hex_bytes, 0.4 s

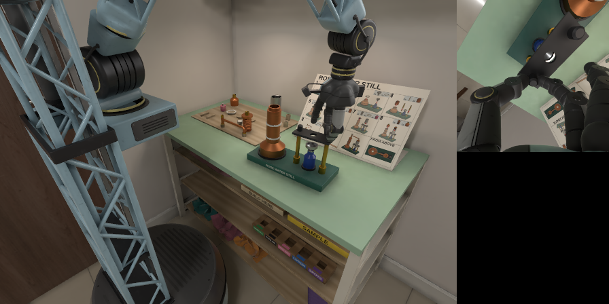R 302 348 668, 0 100 7, 13 -6 99, 12, tips 0 -18 174, 30 95 176, 0 17 178, -30 95 176. Base. Camera 1285, -3 52 86, 100 5 0

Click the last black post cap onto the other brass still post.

7FC801790800800800FFF800800800800800800800800800800800800800800800
